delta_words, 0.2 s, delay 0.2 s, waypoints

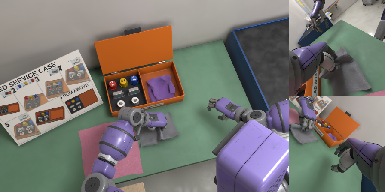R 275 1209 468, -17 97 19, -65 -26 71, 40, tips 15 19 124, 24 74 125, 6 75 125, -10 40 66. L 27 1262 413, 2 100 0, -97 2 -24, 0, tips 16 -41 122, 21 -56 125, 4 -55 124, -13 -52 122. Base. Camera 1300, -2 91 41, 100 3 0

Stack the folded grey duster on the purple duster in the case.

R left 1 away 1 tipaway 0 open 1t500500500i500500500r500500500 L up 26 tipleft 1t501489496i500508497m500503499r500500500 B500500500
